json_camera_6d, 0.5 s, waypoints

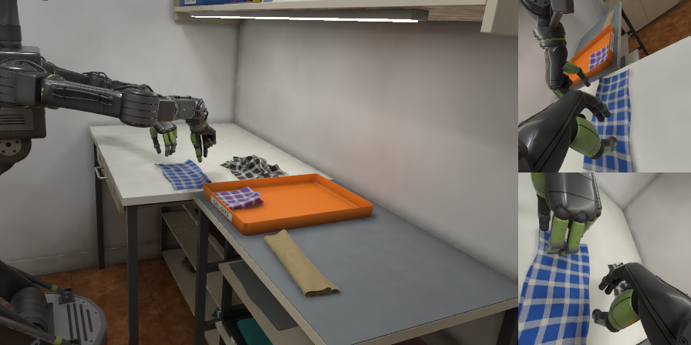R -202 -59 1552, 6 93 36, 8 -36 93, 35, tips 15 22 124, 24 71 125, 6 71 125, -10 40 66, -21 39 59. L -345 -78 1601, 5 93 36, -80 -18 57, 35, tips 15 -22 124, 24 -72 125, 7 -72 125, -10 -40 66, -21 -39 60. Base. Camera 1318, 7 -95 -30
{"right": {"position": [-0.202, -0.059, 1.552], "rotation": [-0.995, 0.030, 0.097, 0.080, -0.364, 0.928], "gripper": 0.035, "thumb": [0.015, 0.022, 0.124], "index": [0.024, 0.071, 0.125], "middle": [0.006, 0.071, 0.125], "ring": [-0.010, 0.040, 0.066], "little": [-0.021, 0.039, 0.059]}, "left": {"position": [-0.345, -0.078, 1.601], "rotation": [-0.598, 0.312, -0.738, -0.800, -0.177, 0.574], "gripper": 0.035, "thumb": [0.015, -0.022, 0.124], "index": [0.024, -0.072, 0.125], "middle": [0.007, -0.072, 0.125], "ring": [-0.010, -0.040, 0.066], "little": [-0.021, -0.039, 0.060]}, "base": [0.000, 0.000, 0.000]}

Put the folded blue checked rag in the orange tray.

{"right": {"position": [-0.218, -0.046, 1.622], "rotation": [-0.909, 0.081, -0.408, -0.412, -0.308, 0.858], "gripper": 0.035, "thumb": [0.015, 0.022, 0.124], "index": [0.024, 0.072, 0.125], "middle": [0.006, 0.071, 0.125], "ring": [-0.010, 0.040, 0.065], "little": [-0.021, 0.039, 0.059]}, "left": {"position": [-0.308, -0.027, 1.560], "rotation": [-0.907, 0.068, -0.416, -0.417, -0.295, 0.860], "gripper": 0.035, "thumb": [0.015, -0.021, 0.124], "index": [0.024, -0.072, 0.125], "middle": [0.006, -0.072, 0.125], "ring": [-0.010, -0.040, 0.066], "little": [-0.021, -0.040, 0.060]}, "base": [0.000, 0.000, 0.000]}
